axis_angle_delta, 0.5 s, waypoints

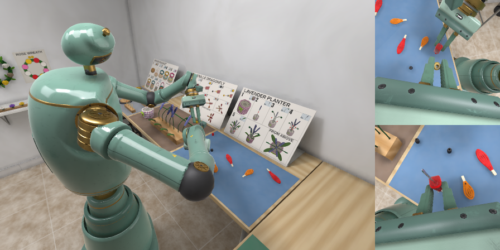R 464 -113 99, 35 49 -80, 82 -57 1, 19. L 491 -27 214, -10 -62 -78, -99 16 0, 14. Base. Camera 134 -782 688, 32 79 -51, 92 -39 -2

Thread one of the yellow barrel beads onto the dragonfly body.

right position: 0.0 0.0 0.0; gripper: 0.1
left position: -1.8 -7.4 -1.2; rotation: 0.01 -0.07 -1.00 5.9; gripper: 0.0
base: 0.0 0.0 0.0
